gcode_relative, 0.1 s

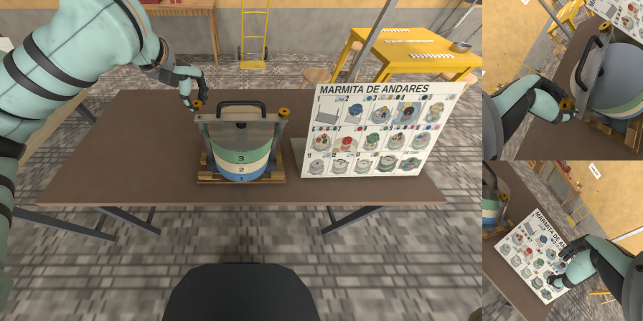R 401 -414 387, 0 1 -100, 99 17 0, 42, tips 13 12 105, 17 66 105, 3 67 105. L 525 108 260, 0 0 -100, -86 50 0, 23, tips 13 -21 105, 17 -57 105, 3 -57 105. Base. Head 0 43. Camera 181 -1 506, 57 0 -82, 0 -100 0

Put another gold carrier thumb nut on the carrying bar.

T1 G91 G1 X0.0 Y0.0 Z0.0 A0.0 B0.0 C0.0 S42.4
T2 G91 G1 X-0.8 Y-0.4 Z-4.9 A0.0 B0.0 C0.0 S7.7
T2 M100 (middle) -0.9 -1.7 1.0
